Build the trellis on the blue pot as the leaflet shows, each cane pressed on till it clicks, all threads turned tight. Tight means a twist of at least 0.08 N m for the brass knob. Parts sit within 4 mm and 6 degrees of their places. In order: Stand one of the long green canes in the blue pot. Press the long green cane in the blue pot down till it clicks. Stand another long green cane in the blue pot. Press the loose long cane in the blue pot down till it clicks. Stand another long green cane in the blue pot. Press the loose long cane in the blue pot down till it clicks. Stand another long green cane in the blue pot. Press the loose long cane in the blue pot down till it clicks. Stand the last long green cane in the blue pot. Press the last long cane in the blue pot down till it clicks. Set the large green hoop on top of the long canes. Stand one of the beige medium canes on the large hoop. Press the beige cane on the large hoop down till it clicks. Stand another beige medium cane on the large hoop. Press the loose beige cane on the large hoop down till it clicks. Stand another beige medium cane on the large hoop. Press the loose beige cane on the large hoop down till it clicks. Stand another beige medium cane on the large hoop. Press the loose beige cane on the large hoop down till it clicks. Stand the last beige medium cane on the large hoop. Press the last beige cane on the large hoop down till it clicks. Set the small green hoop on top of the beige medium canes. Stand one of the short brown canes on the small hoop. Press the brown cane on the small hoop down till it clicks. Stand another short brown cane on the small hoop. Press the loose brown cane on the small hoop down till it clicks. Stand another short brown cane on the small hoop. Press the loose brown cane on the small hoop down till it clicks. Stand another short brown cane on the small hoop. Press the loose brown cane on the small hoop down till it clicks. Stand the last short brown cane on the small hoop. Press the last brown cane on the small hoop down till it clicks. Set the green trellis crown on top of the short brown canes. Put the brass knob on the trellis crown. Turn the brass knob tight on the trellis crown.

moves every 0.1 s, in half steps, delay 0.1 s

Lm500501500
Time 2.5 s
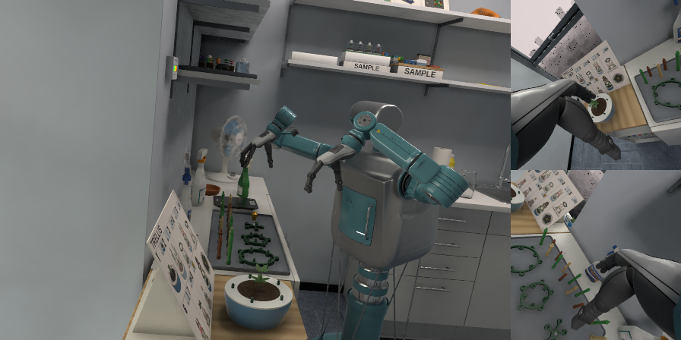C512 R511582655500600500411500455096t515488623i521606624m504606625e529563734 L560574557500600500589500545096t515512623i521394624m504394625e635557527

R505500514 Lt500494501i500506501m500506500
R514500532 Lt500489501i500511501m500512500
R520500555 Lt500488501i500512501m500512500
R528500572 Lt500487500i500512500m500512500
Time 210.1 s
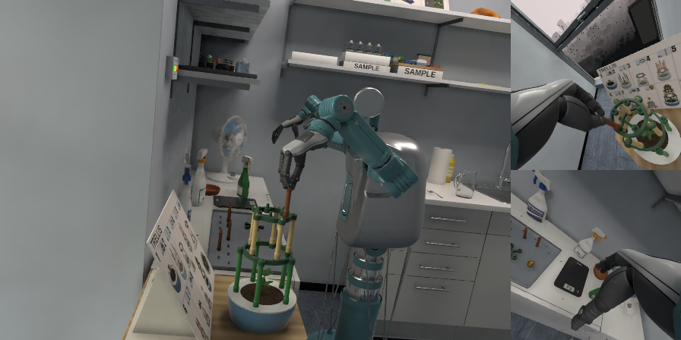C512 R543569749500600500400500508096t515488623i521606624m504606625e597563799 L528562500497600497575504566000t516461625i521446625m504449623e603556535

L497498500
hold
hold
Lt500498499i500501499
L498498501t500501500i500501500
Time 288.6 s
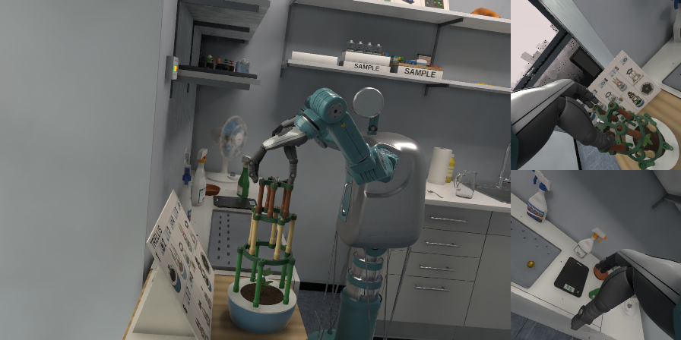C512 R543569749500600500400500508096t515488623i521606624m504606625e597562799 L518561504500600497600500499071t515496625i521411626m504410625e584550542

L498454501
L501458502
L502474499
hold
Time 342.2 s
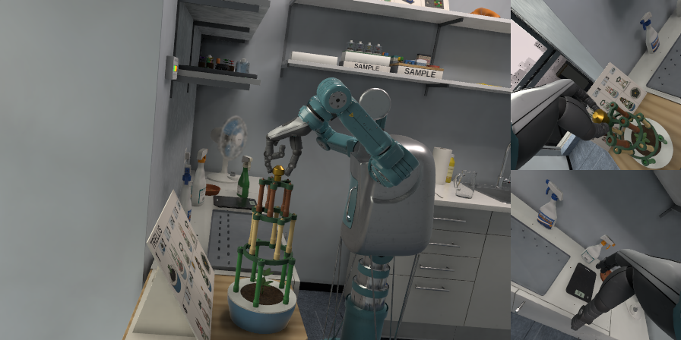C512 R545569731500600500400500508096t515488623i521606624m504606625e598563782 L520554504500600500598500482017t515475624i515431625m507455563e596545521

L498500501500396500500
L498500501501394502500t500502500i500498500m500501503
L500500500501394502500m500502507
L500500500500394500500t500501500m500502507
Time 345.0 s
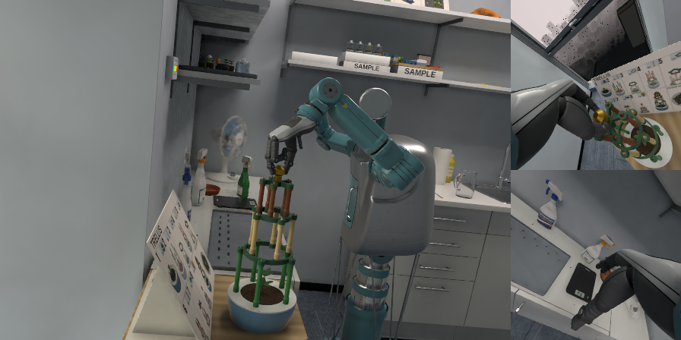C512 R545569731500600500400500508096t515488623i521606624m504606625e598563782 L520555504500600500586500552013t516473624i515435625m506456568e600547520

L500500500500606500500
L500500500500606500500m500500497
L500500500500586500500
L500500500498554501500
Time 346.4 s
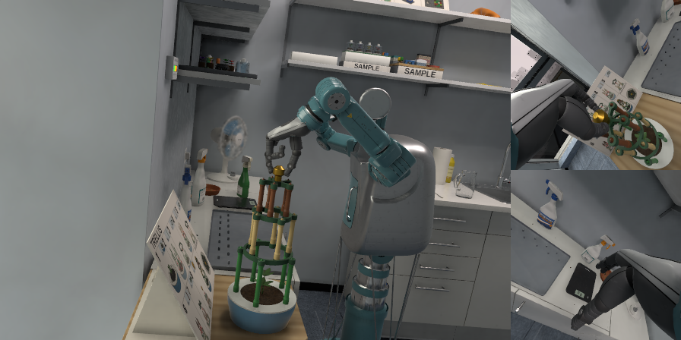C512 R545569731500600500400500508096t515488623i521606624m504606625e598563782 L520555504500600500596500472016t515475624i515433626m506455563e596545521

L501500502500410497500t501502500i500498500
L501500502500396500500t500504500i500496500
L500500500501394502500t500502500
L499500498501394502500m500500501
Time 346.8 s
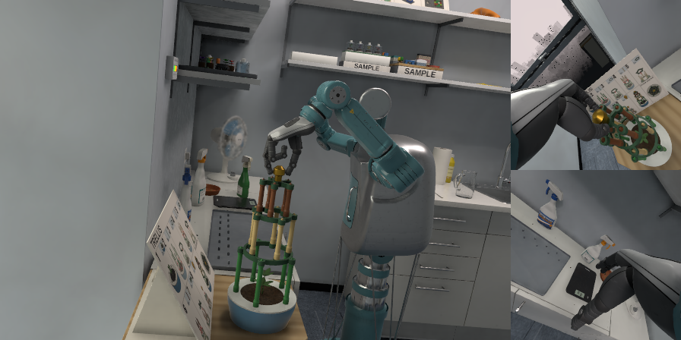C512 R545569731500600500400500508096t515488623i521606624m504606625e598563782 L521555504501600500593499536020t515478624i515430626m506455563e600549519

L497500500500394500500i500499500m500501506
L498500501500394500500i500499500m500502507e458462521
L498500501500396500500t500501500m500501507
L500498500498408501500m500500506e451456531
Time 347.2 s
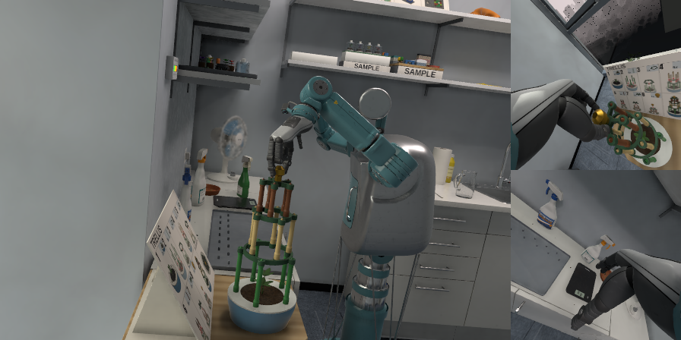C512 R545569731500600500400500508096t515488623i521606624m504606625e598563782 L520555504500600501541499591021t515478624i515428626m506457569e592542523

L498502501499422498500e459450535
L500500500500432500500e466442538
L502496499498448501500m500499501e476450532
L502498499498466501500
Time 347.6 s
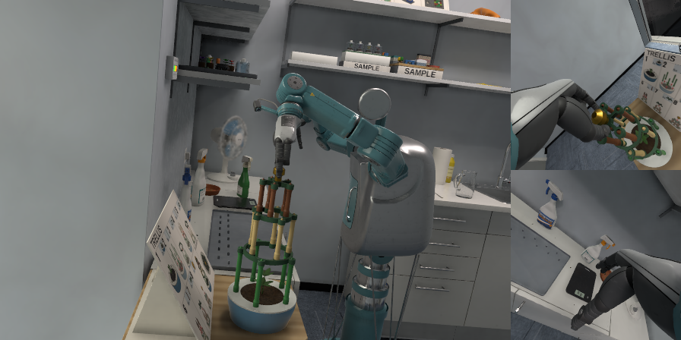C512 R545569731500600500400500508096t515488623i521606624m504606625e598563782 L520555504500600500487500599022t515479624i515427626m506457573e585532531

L500500500500484500500m500500501e492484513
hold
hold
hold
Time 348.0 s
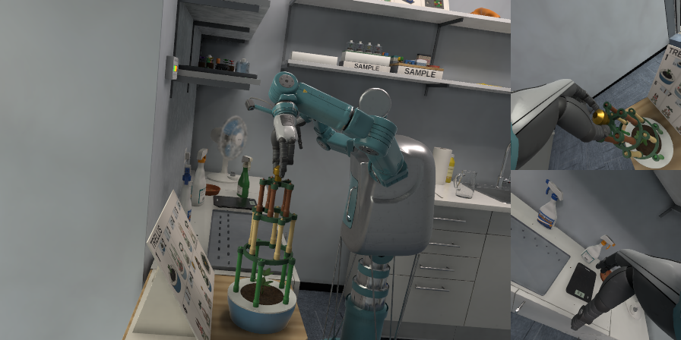C512 R545569731500600500400500508096t515488623i521606624m504606625e598563782 L520555504500600500476500597022t515479624i515427626m506457574e584530532

L500500500500504500500t500495500i500506500
L500500500500510500500t500489500
L500500500500522500500t500490500i500506500
L500502500500536500500t499500500
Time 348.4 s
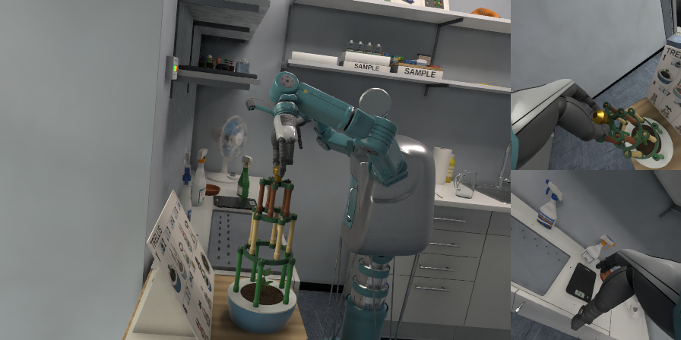C512 R545569731500600500400500508096t515488623i521606624m504606625e598563782 L520554504500600500479500598016t515475624i515431626m506457574e584530532

L500502500500564500500t500497499i501509498m500500499e542544462
L500502500502590499500t501490497i502516496m500500497
L502502499502604499500t502483495i503519494e551570458
L500500500501606502500t501483495m500500497
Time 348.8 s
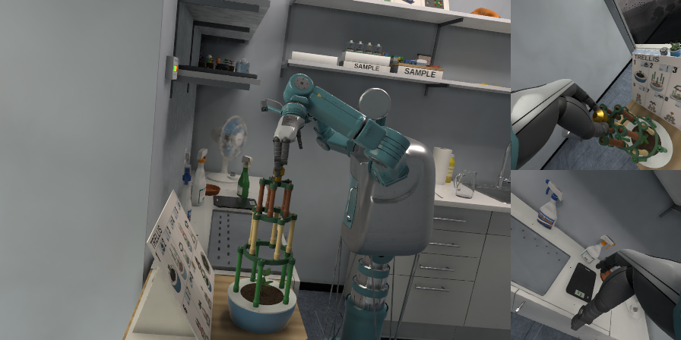C512 R545569731500600500400500508096t515488623i521606624m504606625e598563782 L520555504500600500523500597013t515473624i515434626m506457573e592537525

L502500499501606502500t501482495i502519494m500500497
L500500500500606500500m500500497
L500500500500606500500m500500497
L500500500500606500500
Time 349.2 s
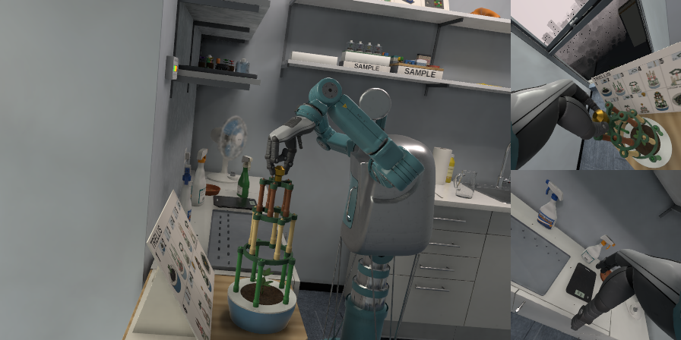C512 R545569731500600500400500508096t515488623i521606624m504606625e598563782 L520555504500600501590500545013t516473624i515434625m506457569e601548519

L502500499500606500500m500500497
L499500498498600501500
L500500500498572501500m500500497
L500500500498542501500
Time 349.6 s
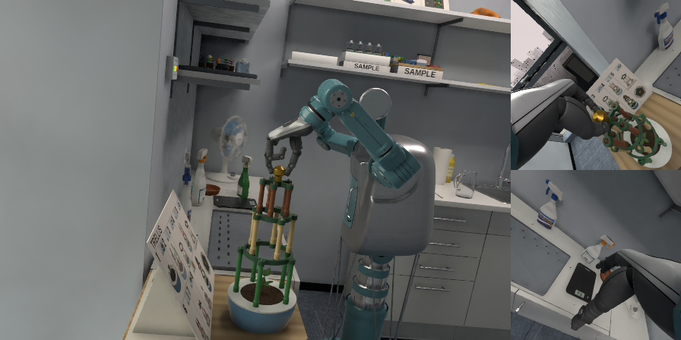C512 R545569731500600500400500508096t515488623i521606624m504606625e598563782 L520555504500600501596500474013t516473624i515434625m507457566e595544522

L500498500500518500500
Lm500499499
L500500500
hold
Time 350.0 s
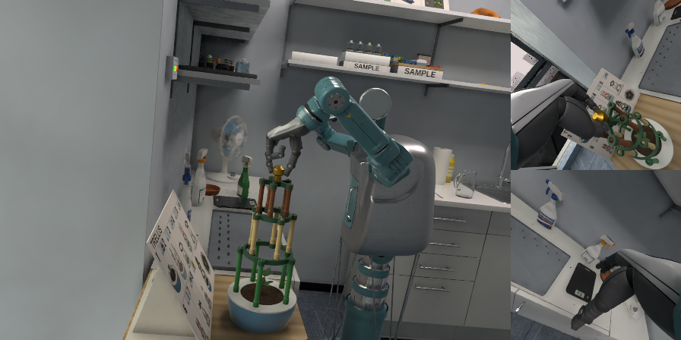C512 R545569731500600500400500508096t515488623i521606624m504606625e598563782 L520555504500600501593500462013t516473624i515435625m507456564e593543523

hold
hold
L500500500500496500500t500486496i502514496
L500500500500490500500t500495499i501505499
L500500500500480500500t500501500i500499500
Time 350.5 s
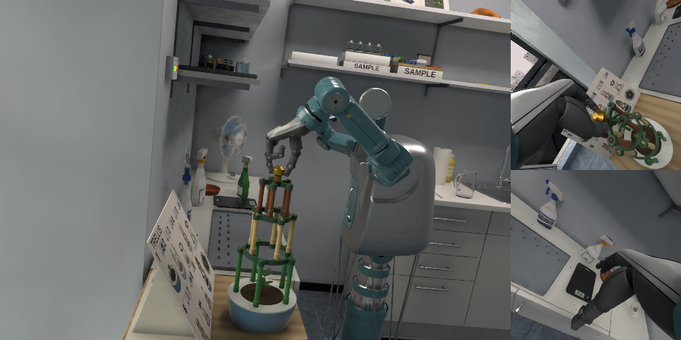C512 R545569731500600500400500508096t515488623i521606624m504606625e598563782 L520555504500600500594500465014t515473624i515434625m507456563e594543522

L500500500500464500500t500501500i500499500
L502500499500436500500t500502500i500498500
L500500500500410500500t501502500i500498500
L500500500500398500500t500505500i500495500m500500502
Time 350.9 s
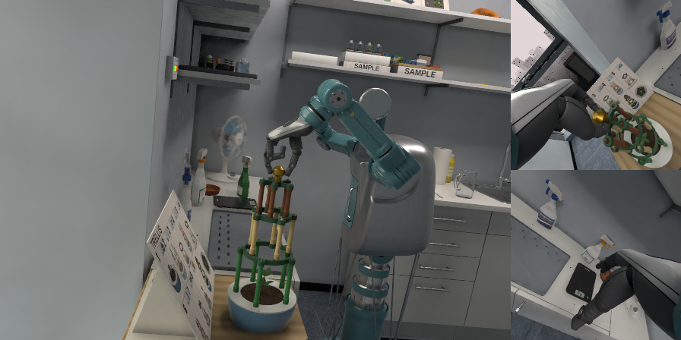C512 R545569731500600500400500508096t515488623i521606624m504606625e598563782 L520555504501600500600499508017t515476624i515431626m507456563e600548520

L498500501500394500500t500503500m500501506
L500500500500392500500m500500506
L498500501500394500500m500500506
L498500501500394500500m500500505e461458521
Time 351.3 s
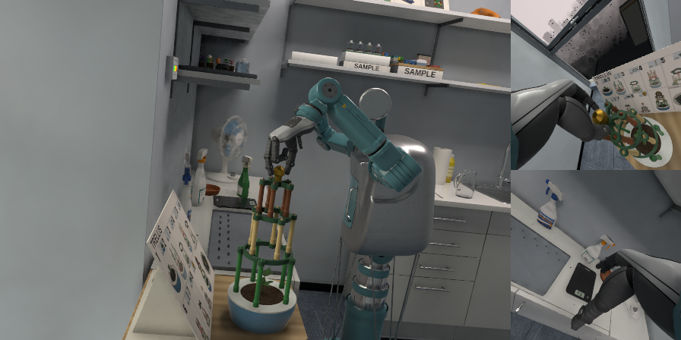C512 R545569731500600500400500508096t515488623i521606624m504606625e598563782 L520555504500600500565500576022t515479624i515427626m507456570e597547521

L498500501500396500500
L502498499498408501500
L498502501500422500500i500501500m500500502e458454534
L498502501500432500500e468440538
